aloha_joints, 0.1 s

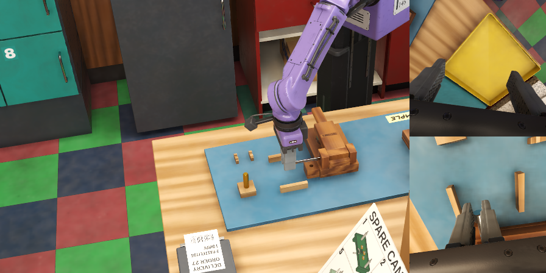R joints 144 29 -63 89 43 -62 -124, 279 -689 949, 0 0 -100, -86 51 0, 14. L joints 144 -12 49 64 12 -101 80, 478 -79 1150, 0 0 -100, 0 100 0, 94. Torso joints 734. Base. Camera 1167 -1580 2114, -62 45 -65, 65 76 -9
[2.520, -0.202, 0.847, 1.114, 0.211, -1.768, 1.398, 1.00, 2.516, 0.509, -1.103, 1.546, 0.744, -1.089, -2.158, 0.15, 0.734, 0.000, 0.000, 0.000]

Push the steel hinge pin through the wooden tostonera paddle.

[2.520, -0.201, 0.847, 1.116, 0.209, -1.764, 1.396, 1.00, 2.497, 0.483, -1.104, 1.565, 0.778, -1.090, -2.169, 0.00, 0.735, 0.000, 0.000, 0.000]
